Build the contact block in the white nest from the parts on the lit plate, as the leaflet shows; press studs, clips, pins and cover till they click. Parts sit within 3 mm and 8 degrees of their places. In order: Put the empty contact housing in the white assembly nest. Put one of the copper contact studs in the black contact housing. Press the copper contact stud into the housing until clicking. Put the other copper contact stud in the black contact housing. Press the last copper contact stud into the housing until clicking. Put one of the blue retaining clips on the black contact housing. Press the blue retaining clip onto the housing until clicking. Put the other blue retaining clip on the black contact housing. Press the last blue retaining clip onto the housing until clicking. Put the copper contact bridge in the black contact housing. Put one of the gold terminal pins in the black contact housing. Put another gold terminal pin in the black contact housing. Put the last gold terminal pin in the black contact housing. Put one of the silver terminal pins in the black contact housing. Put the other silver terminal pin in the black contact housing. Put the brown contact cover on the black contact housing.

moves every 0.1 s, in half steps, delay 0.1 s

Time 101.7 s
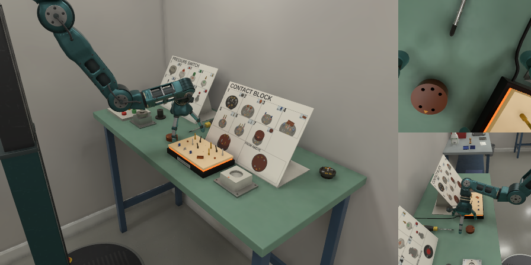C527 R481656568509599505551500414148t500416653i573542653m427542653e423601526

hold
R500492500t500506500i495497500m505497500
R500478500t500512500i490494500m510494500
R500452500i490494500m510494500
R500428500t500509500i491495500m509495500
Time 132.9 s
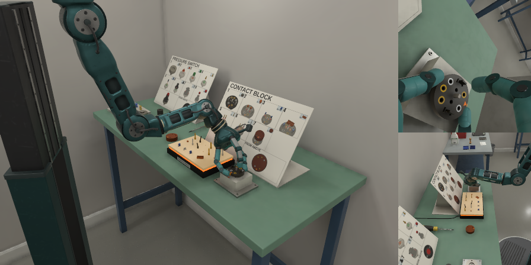C527 R532648476530558424431458441049t500461652i516509648m465520653e444607477

Rm520490494
Rm520490494
Rt500511498m515492496
R500502500t500504499m505497499
Rt500499500m499500500
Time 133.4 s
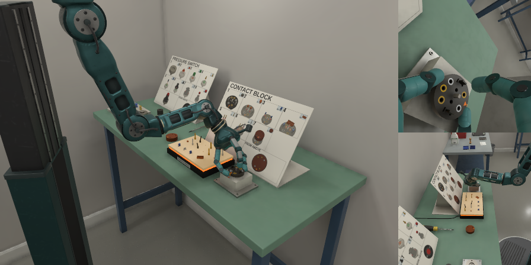C527 R532648476530558424431458441049t500461653i516509648m465520653e444607477

Ri501501500
Rt500498500i502501500m499501500
Rt500497500i503502500m499501500
R500498500t500493500i508505502m496503500
R500490500t500486500i520512504m490506500
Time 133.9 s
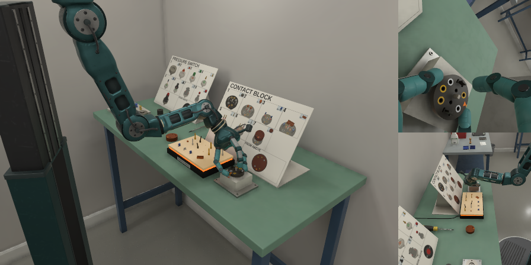C527 R532648476530558424431458441053t500460652i519511648m463522653e444607477

R500480500t500479499i525515504m485508499
R500462500t500485500i522513503m490506500
R500446500t500496500i514508501m496502500
R500442500500500498500
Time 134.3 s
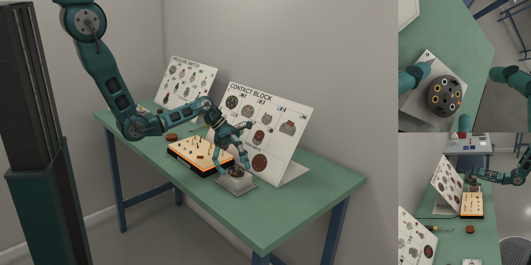C527 R531642476530558424431458440095t500440652i543525652m450529653e445607477

R500448500t500504500i503502500m502499500
R500464500500498498500i502501500
R502478500
hold
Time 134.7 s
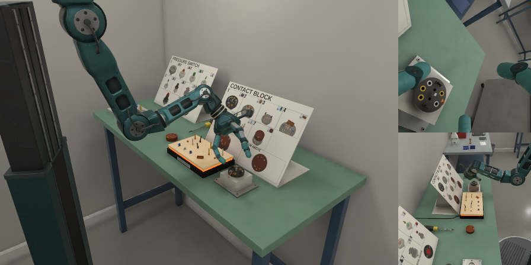C527 R531633476532558425431459440095t500444652i548527652m451528653e445607478

R500496500
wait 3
Rt500496501i504502501m497502501
Rt500487503i512507502m489507502
Rt500480502i520511501m481511501
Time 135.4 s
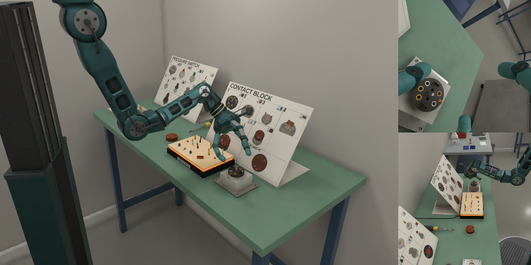C527 R531632476532558425431459440099t500442653i550529653m450529653e445607478

Rt500475499i521512499m480512499
Rt500484498m486508498
hold
Rt500498499
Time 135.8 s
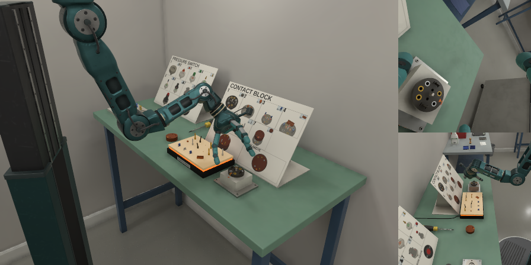C527 R531632476532558425431459440148t500416653i572541653m429541653e445607478

hold
R500498500t500506500i498499500m502499500
R499490504504500501500t500513500i493496500m507496500
R497480511511500502500i490494500m510494500
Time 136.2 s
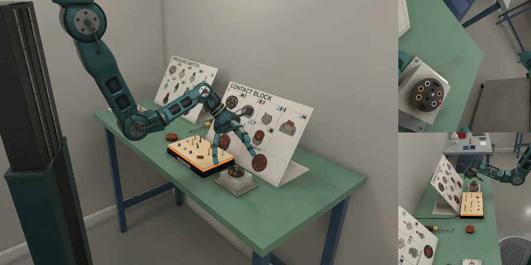C527 R531632476532558425431459440147t500419653i571541653m429541653e445607478

R489482523521500501500t500509499i491495499m509495499
R482488537531500501500t500505499i491495499m509495499
R478494544535500502500t500505500i490494500m509495500
R478496544536500504500t500505500i489494500m510494500
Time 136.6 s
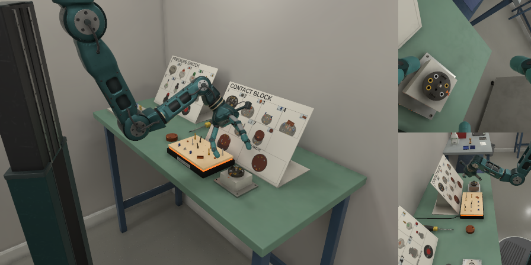C527 R529629483532570436432470433120t500431652i559534652m441534652e445607478

R478498544534502506500t500506500i495497500m505497500
R478498546535502508500t500507500i496497500m504498500
R479498548535504510500i499500500m501500500
R480498546533504510500t500499501i493496500m507496500
